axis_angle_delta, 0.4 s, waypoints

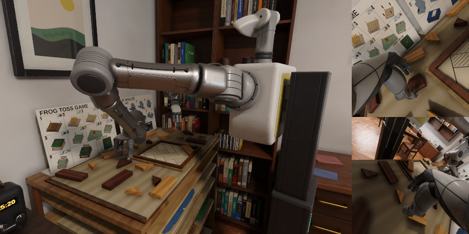R 646 -198 106, -3 2 -100, -70 71 4, 54, tips 13 16 134, 26 86 136, 7 86 135, -11 43 71. L 579 296 56, 4 0 -100, -100 -2 -4, 53, tips 13 -16 134, 25 -85 135, 6 -86 135, -11 -43 71. Base. Camera -177 790 449, 63 -74 -22, -76 -65 1

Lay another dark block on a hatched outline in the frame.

right position: -0.1 0.0 0.1; gripper: 5.3; thumb: 0.0 0.0 0.0; index: 0.0 0.0 0.0; middle: 0.0 0.1 0.0; ring: 0.0 0.0 0.0
left position: -0.1 -0.1 -2.1; rotation: -0.16 0.37 -0.91 0.2; thumb: 0.0 0.0 0.0; index: 0.0 0.0 0.0; ring: 0.0 0.0 -0.1
base: 0.0 0.0 0.0
